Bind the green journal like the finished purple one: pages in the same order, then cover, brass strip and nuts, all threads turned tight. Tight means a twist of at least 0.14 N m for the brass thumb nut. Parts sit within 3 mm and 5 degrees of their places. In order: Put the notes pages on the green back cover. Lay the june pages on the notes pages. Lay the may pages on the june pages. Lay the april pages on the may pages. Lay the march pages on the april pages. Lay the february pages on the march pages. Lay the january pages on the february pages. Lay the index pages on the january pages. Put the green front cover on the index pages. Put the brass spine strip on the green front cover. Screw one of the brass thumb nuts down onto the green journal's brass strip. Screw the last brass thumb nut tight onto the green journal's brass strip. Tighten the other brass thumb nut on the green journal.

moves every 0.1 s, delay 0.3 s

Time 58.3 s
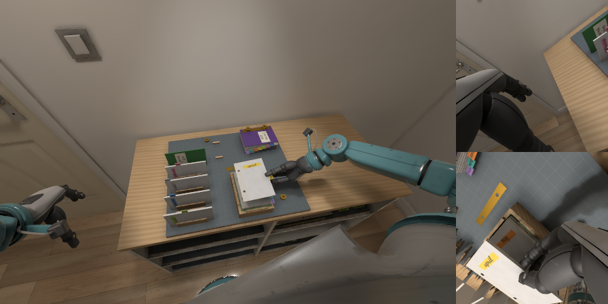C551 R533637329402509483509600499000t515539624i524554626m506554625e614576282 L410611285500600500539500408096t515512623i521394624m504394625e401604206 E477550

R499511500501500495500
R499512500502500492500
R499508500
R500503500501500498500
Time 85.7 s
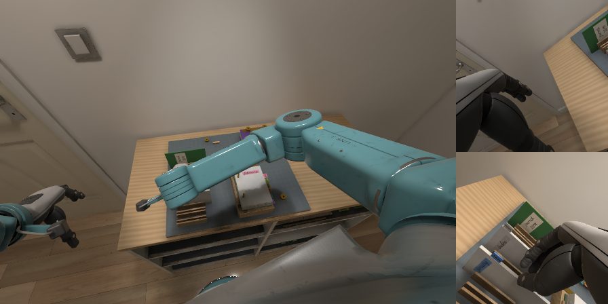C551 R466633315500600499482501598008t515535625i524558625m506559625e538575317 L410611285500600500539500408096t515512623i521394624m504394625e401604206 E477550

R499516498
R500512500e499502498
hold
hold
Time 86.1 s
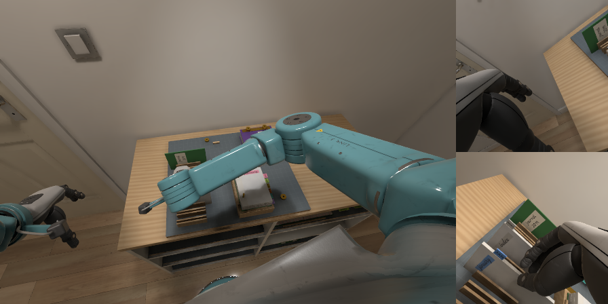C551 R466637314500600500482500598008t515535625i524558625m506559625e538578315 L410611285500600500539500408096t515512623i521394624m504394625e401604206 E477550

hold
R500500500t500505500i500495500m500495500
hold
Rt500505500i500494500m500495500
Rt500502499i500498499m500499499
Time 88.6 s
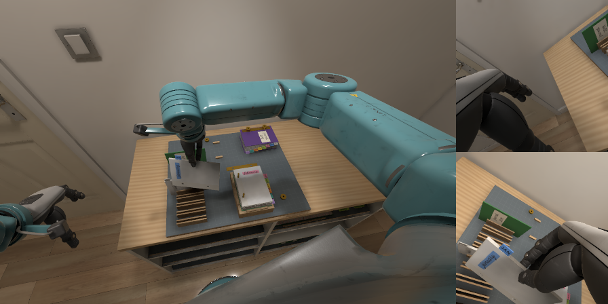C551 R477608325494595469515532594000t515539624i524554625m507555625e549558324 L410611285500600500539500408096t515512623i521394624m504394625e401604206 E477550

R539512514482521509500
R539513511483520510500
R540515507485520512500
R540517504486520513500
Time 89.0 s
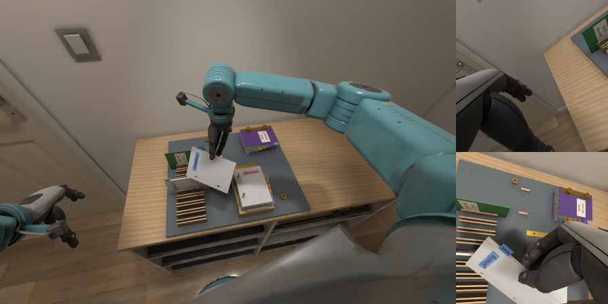C551 R491611332472581449537558572000t515539624i524554625m507555625e566563322 L410610285500600500539500408096t515512623i521394624m504394625e401604206 E477550

R540518500486520514500
R539520498487521515500
R538521494488521516500
R536522491490520517500
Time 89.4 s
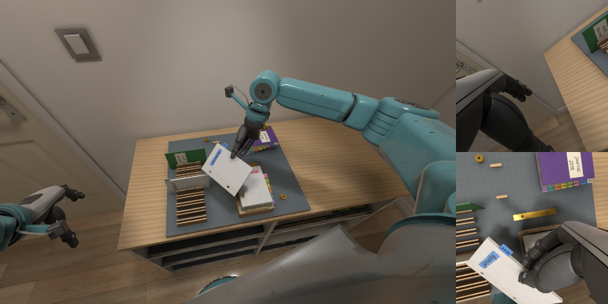C551 R506616335443561445542579544000t515539624i524554625m507555625e587567314 L410610285500600500539500408096t515512623i521394624m504394625e401604206 E477550

R534523490492520517500
R530523489493519517500
R525520489494517516500
R519516491496513512500
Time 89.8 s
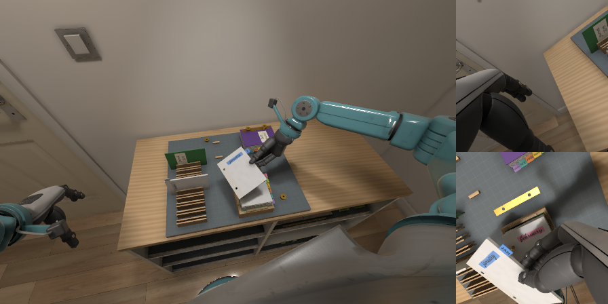C551 R522624333416534458530594516000t515539624i524554625m507555625e606566300 L410610285500600500539500408096t515512623i521394624m504394625e401604206 E477550

R512511495498509507500
R504507497
R500504499500501501500
R499502500
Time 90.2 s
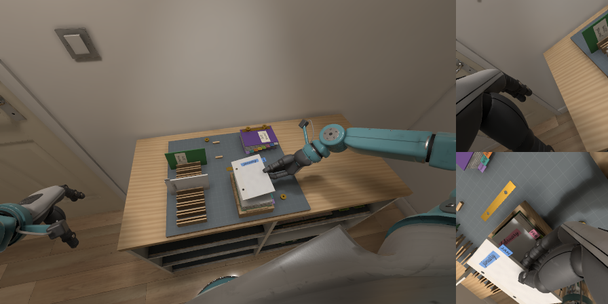C551 R532632330403511478511599503000t515539624i524554625m507555625e615563290 L410610285500600500539500408096t515512623i521394624m504394625e401604206 E477550

R500501500
hold
Rm499493496
hold
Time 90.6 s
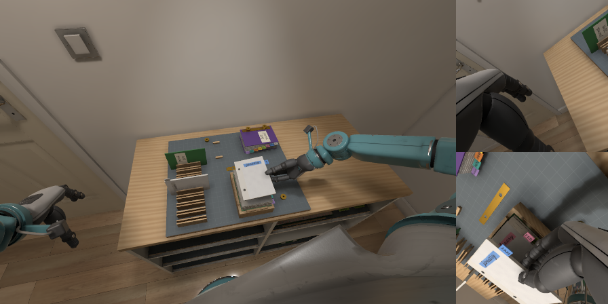C551 R533634329402508482508600502000t515539624i524554625m507555625e615564289 L410610285500600500539500408096t515512623i521394624m504394625e401604206 E477550

hold
R499502499499500498500
R498505499499500496500
R498506499
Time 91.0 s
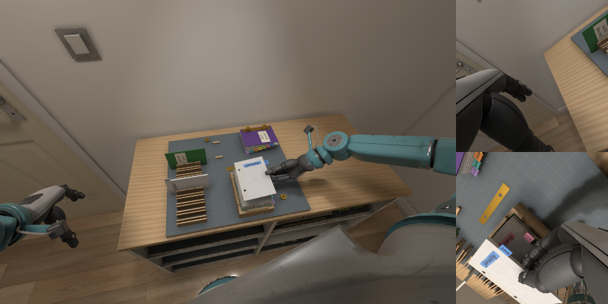C551 R533634329402508482508600502000t515539624i524554625m507554625e615564289 L410610285500600500539500408096t515512623i521394624m504394625e401604206 E477550

R499506500499500499500
R500506500
R500506500
R500507499501500498500
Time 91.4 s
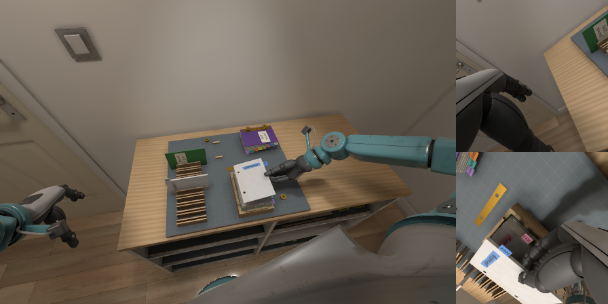C551 R533636329402512482512599501000t515539624i524554625m507554625e615565289 L410610285500600500539500408096t515512623i521394624m504394625e401604206 E477550

R500507500501500497500
hold
R500502500500500499500
hold
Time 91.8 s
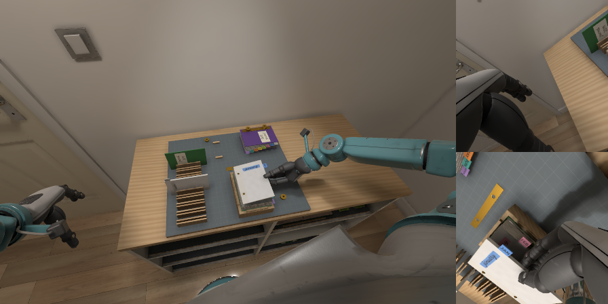C551 R533639329403514482514599501000t515539624i524554625m507554625e614567290 L410610285500600500539500408096t515512623i521394624m504394625e401604206 E477550

hold
Rt502512496i499495498m499495498
Rt501504498i500498499m500498499
Rt500499500i500501500m500501500
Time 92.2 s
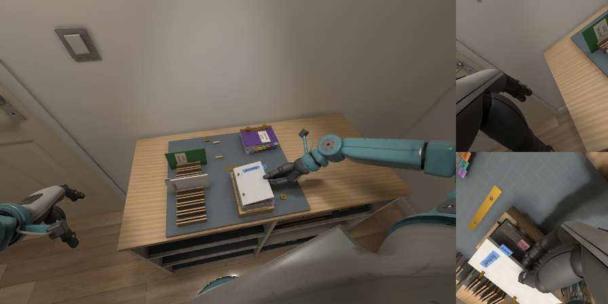C551 R533640329403515482515599501000t515539624i524554625m507554625e614567290 L410610285500600500539500408096t515512623i521394624m504394625e401604206 E477550

Rt500499500i500501500m500501500
Rt500499500i500502500m500502500
Rt500498500i500502500m500503500
Ri500502500
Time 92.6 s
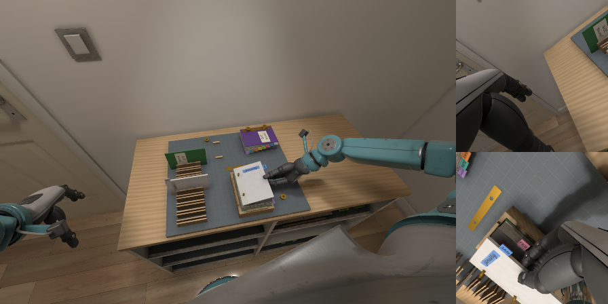C551 R533640329403515482515599501003t516537625i524555626m507555625e614567290 L410610285500600500539500408096t515512623i521394624m504394625e401604206 E477550

hold
Rm500502500
R500499500
hold
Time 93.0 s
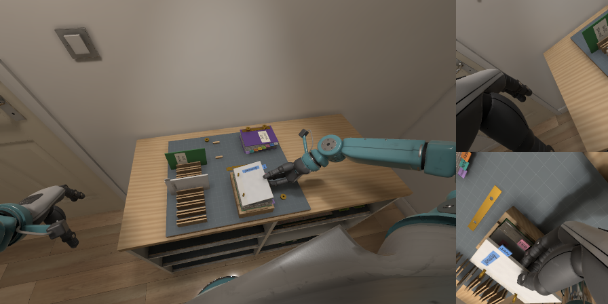C551 R533640329403515482515599501007t515536625i524557626m507557625e614567290 L410610285500600500539500408096t515512623i521394624m504394625e401604206 E477550

hold
R501500500
R503502500m500499500
R505503501
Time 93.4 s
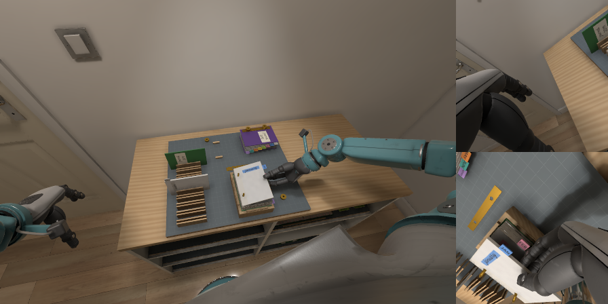C551 R533640329403515482515599501008t515536625i524558626m507559625e614566290 L410610285500600500539500408096t515512623i521394624m504394625e401604206 E477550

R507504501
R509504502m500499500
R512502502
R513497503
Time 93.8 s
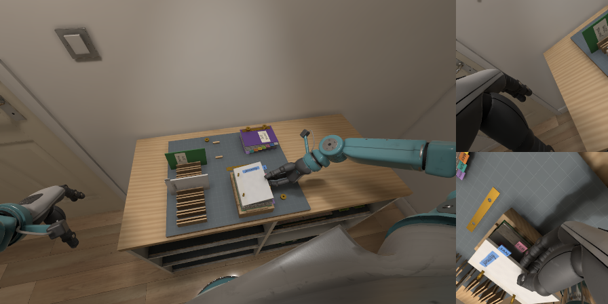C551 R535641329403515482515599501008t516535625i524558626m507559625e614567289 L410610285500600500539500408096t515512623i521394624m504394625e401604206 E477550

R509486502
R501475501501498499500
R488466501502493494500
R475464501504486489500m500501501
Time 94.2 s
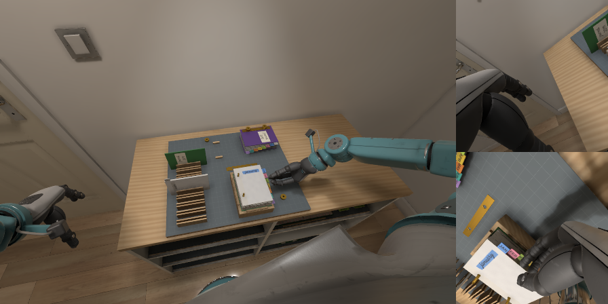C551 R539640330403515482515599501008t516535625i524558626m507558625e615566289 L410610285500600500539500408096t515512623i521394624m504394625e401604206 E477550

R466470502506481484500
R461479503507478482500
R458485503509477481500
R457487502511477482500
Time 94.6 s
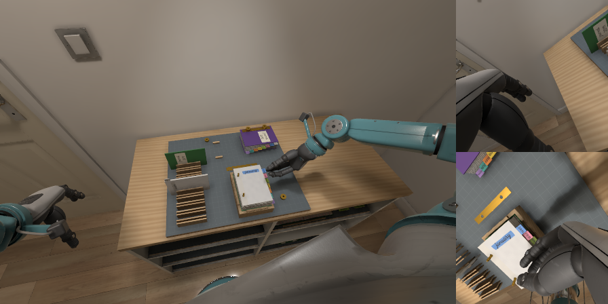C551 R533627330409527469526596509008t516535625i524558626m507558625e616560291 L410610285500600500539500408096t515512623i521394624m504394625e401604206 E477550

R457489501513477483500e451511535
R458491500515476484500
R458494500516476486500
R457497499516477487500
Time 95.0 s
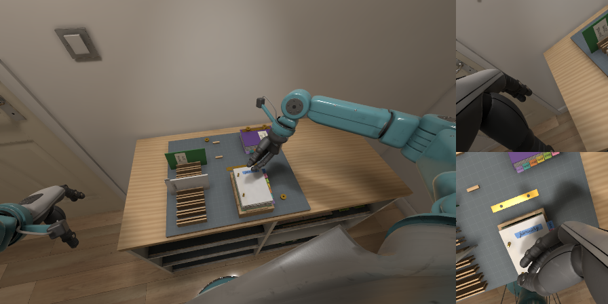C551 R514621330438559447545581538008t516535625i524558626m507559626e595569308 L410611285500600500539500408096t515512623i521394624m504394625e401604206 E477550

R457499498517477488500
R458500498519477490500
R459503497520477492500
R459506496520477494500
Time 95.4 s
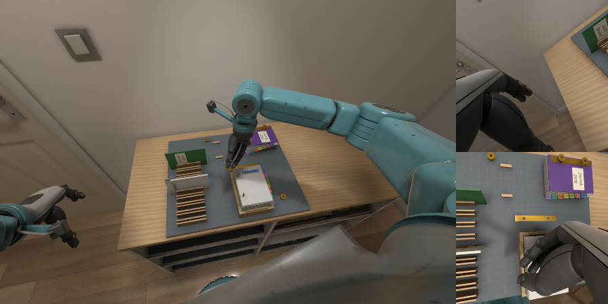C551 R499620330468579447541562567008t516535625i524558626m507559626e577570317 L410611285500600500539500408096t515512623i521394624m504394625e401604206 E477550

R459509496520477496500e460497502
R460511497521477498500e465497500
R463513496520478499500
R466515496518480501500
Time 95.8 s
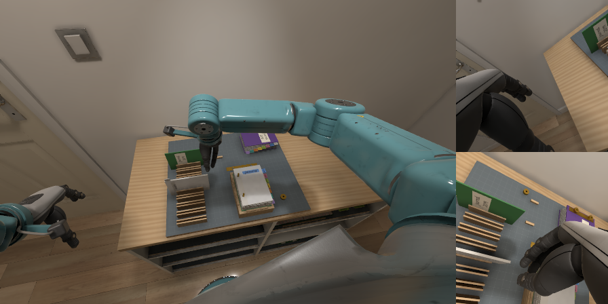C551 R480623330495595470515531594008t516535625i524558626m507559626e552569321 L410611285500600500539500408096t515512623i521394624m504394625e401604206 E477550

R474516497514484502500
R483516498509489501500
R492512499505495501500
R498507500
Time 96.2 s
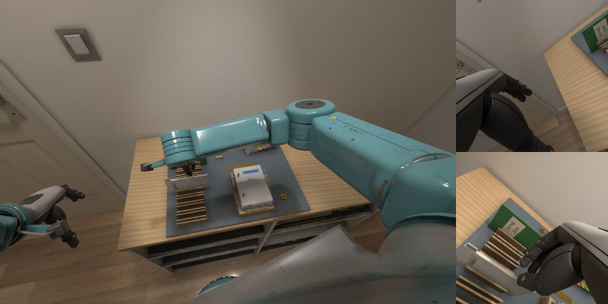C551 R467628329501600493489507599008t516535625i524558626m507559626e542570320 L410611285500600500539500408096t515512623i521394624m504394625e401604206 E477550

R501504500
R501502500
hold
hold
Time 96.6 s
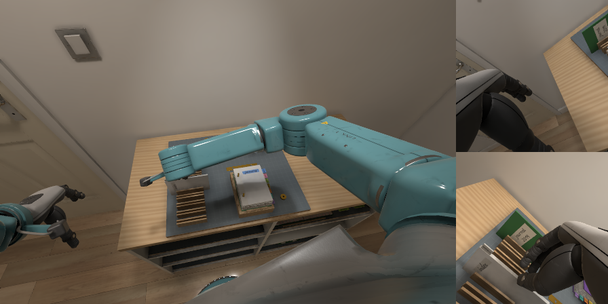C551 R464633329500600500482500598008t516535625i524558626m507559626e540573318 L410611285500600500539500408096t515512623i521394624m504394625e401604206 E477550

R499508500
R499516500
R499516500
R499511500
R500506499
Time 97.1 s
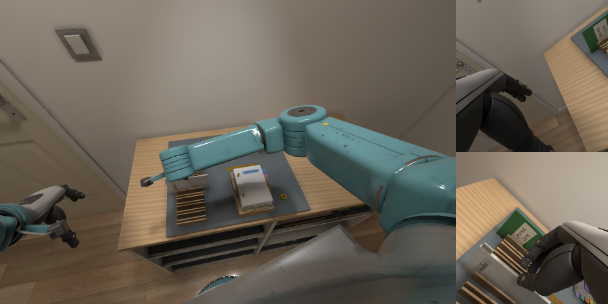C551 R463634329500600500482500598008t516535625i524558626m507559626e539573318 L410611285500600500539500408096t515512623i521394624m504394625e401604206 E477550

hold
R500500500
hold
Rt500503500i500496500m500496500
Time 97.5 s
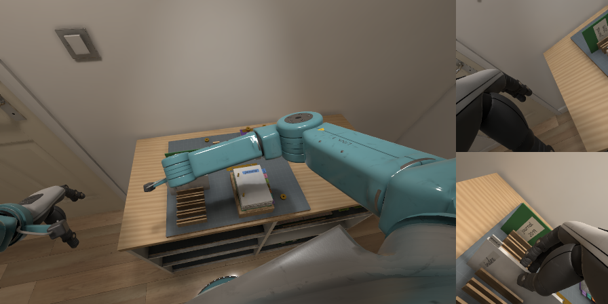C551 R463639329500600500482500598008t516535625i524558626m507559626e539576316 L410611285500600500539500408096t515512623i521394624m504394625e401604206 E477550

Rt500505500i500494500m500494500
Rt500505500i500494500m500494500
Rt500502499m500497499
Rt500507497i499497498m499497498
Rt501514495i498495497m499495496
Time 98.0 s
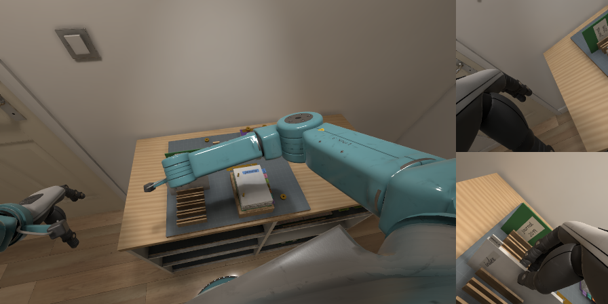C551 R463639329500600500482500598003t516537625i524555626m507555626e539576316 L410611285500600500539500408096t515512623i521394624m504394625e401604206 E477550

Rt502518493i498493496m499493496
R500496500
R500491500t502515494i498492497e499493504
R500479500e500487506
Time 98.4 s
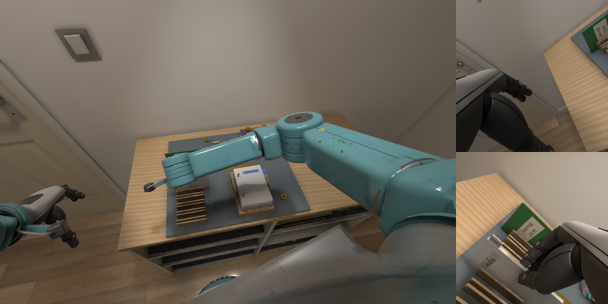C551 R463640329500600500482500598001t515539624i524554625m506554625e539576316 L410611285500600500539500408096t515512623i521394624m504394625e401604206 E477550

R500467500e501483508
R500452501e501478509
R501445501499501500500e501475510
R505448505494506499500e501475509
